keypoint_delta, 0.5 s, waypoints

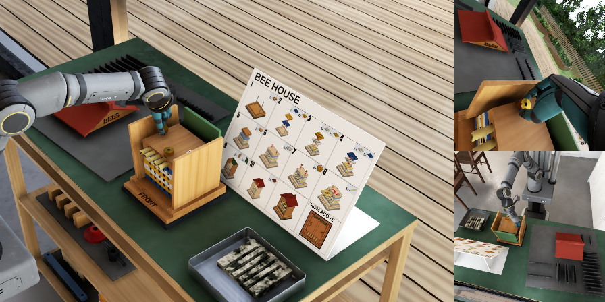R -151 958 1360, 0 100 0, 21 0 98, 8, tips 9 24 104, 15 54 104, 5 37 56. Base. Camera 1131, 0 60 80, 100 -1 0

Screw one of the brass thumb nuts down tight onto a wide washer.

R500501501489499518512499482t510520493i501484494m500501496 B500500500
